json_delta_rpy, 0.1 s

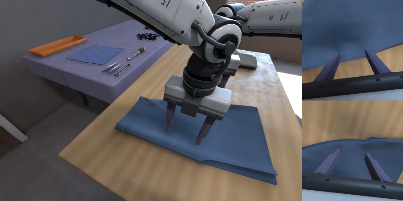R 562 -103 63, 0 -1 -100, -16 -99 1, 78. L 382 -35 64, 0 1 -100, -30 -96 -1, 78. Base. Head 11 42. Camera 152 16 387, 73 14 -67, 19 -98 0

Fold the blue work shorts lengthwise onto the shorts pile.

{"right": {"position": {"x": -1.0, "y": 4.5, "z": -2.1}, "rotation": {"roll": 0.1, "pitch": -0.4, "yaw": -1.7}, "grip": 0.63}, "left": {"position": {"x": -4.0, "y": -4.3, "z": -1.4}, "rotation": {"roll": -0.4, "pitch": -0.2, "yaw": 1.9}}}
